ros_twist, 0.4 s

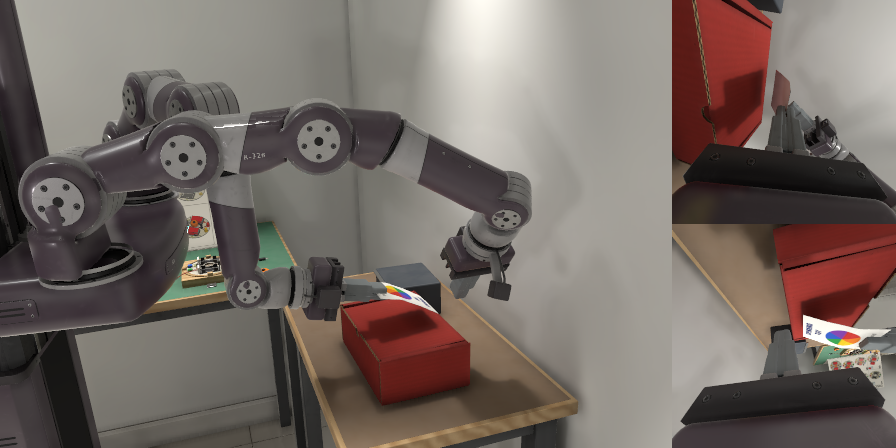R 607 -107 151, -9 57 -82, -99 -13 2, 0. L 473 -79 150, 97 12 -22, 22 3 97, 0. Base. Camera 308 -913 543, 11 95 -30, 99 -14 -7

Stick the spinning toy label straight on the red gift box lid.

right_twist: {linear: {x: -0.011, y: 0.008, z: -0.007}, angular: {x: 0.00, y: 0.00, z: 0.00}}
right_gripper: {position: 0.000}
left_twist: {linear: {x: 0.004, y: 0.001, z: -0.008}, angular: {x: 0.00, y: -0.01, z: 0.00}}
left_gripper: {position: 0.000}
cmd_vel: {linear: {x: 0.000, y: 0.000}, angular: {z: 0.000}}
